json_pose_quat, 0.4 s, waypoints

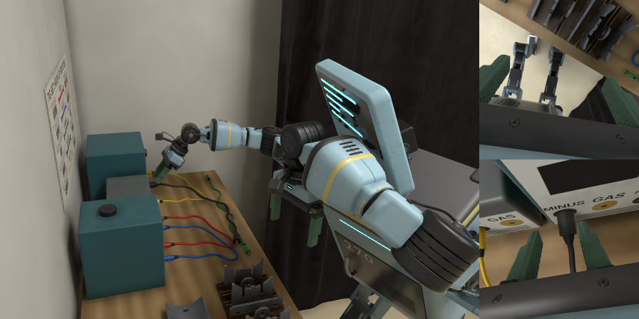R 368 -775 953, 60 -16 -79, -27 -96 -1, 42. L 359 -70 1133, 0 0 -100, 0 -100 0, 110. Base. Camera 898 439 1615, -55 -73 -41, -81 58 4
{"right": {"position": [0.368, -0.775, 0.953], "rotation": [0.042, 0.936, -0.131, 0.325], "gripper": 0.042}, "left": {"position": [0.359, -0.070, 1.133], "rotation": [0.000, 1.000, 0.001, 0.000], "gripper": 0.110}, "base": [0.000, 0.000, 0.000]}

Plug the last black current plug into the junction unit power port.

{"right": {"position": [0.330, -0.678, 0.978], "rotation": [-0.014, 0.946, 0.028, 0.323], "gripper": 0.070}, "left": {"position": [0.359, -0.069, 1.132]}, "base": [0.000, 0.000, 0.001]}
